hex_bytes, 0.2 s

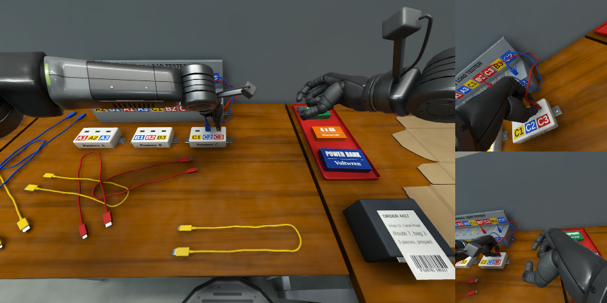R 157 232 330, -69 70 16, 22 -1 98, 15, tips 17 26 106, 17 68 108, 6 43 74, -10 40 66, -22 39 60. L -31 353 416, 8 99 8, 5 7 -100, 0, tips 15 -38 124, 16 -57 126, 7 -45 63, -10 -43 56, -22 -42 51. Base. Head 0 36. Camera 422, 0 77 64, 100 0 0

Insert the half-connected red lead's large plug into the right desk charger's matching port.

800800800800800800D84800800800800800800800800800800800800800800800802809814800800800FF7800800800800800800800800800800800800800800800800800800800800
